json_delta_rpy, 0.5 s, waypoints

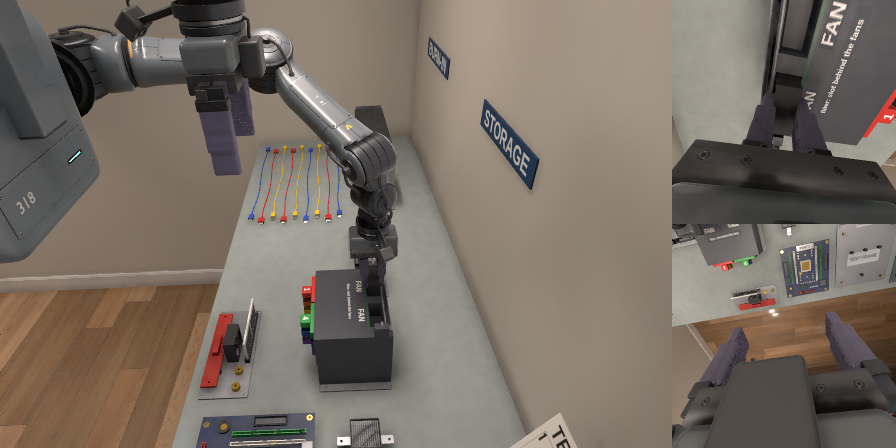R 381 -89 597, 0 0 -100, 0 -100 0, 94. L 565 132 174, 0 0 -100, -100 0 0, 24. Base. Camera 499 -557 806, -1 82 -58, 100 -2 -4

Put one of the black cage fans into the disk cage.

{"right": {"position": {"x": 0.3, "y": -0.2, "z": 0.1}}, "left": {"position": {"x": -3.1, "y": 0.9, "z": -21.5}, "rotation": {"roll": -0.1, "pitch": -0.2, "yaw": 0.0}, "grip": 0.17}, "base": {"forward": 0.1, "left": 0.0, "turn_left": 0.0}}
